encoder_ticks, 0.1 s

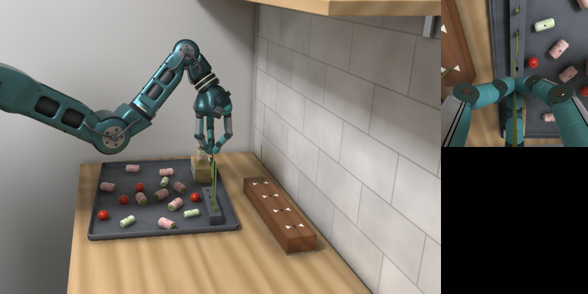R joints -18 49 87 -32 -106 -145, 603 111 170, 0 0 -100, -83 57 0, 0, tips 0 -7 152, 7 4 152, -7 4 152. Torso joints 662. Base. Camera 355 -980 587, 22 91 -35, 97 -24 1
1844,2602,3036,1685,846,401,0,0,-7,152,7,4,152,-7,4,152,662,0,0,2048

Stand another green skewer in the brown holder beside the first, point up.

1880,2615,3022,1733,891,399,0,0,-2,149,-2,-1,148,1,0,147,662,0,0,2048
